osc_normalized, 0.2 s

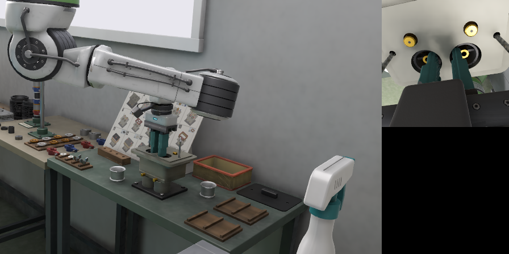R 728 33 930, 0 0 -100, 1 -100 0, 21. Base. Camera -104 -782 1306, 75 62 -24, 65 -75 8

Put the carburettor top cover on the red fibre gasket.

[0.001, -0.001, -0.013, -0.003, 0.007, -0.001, 0.23, 0.000, 0.000, 0.000]
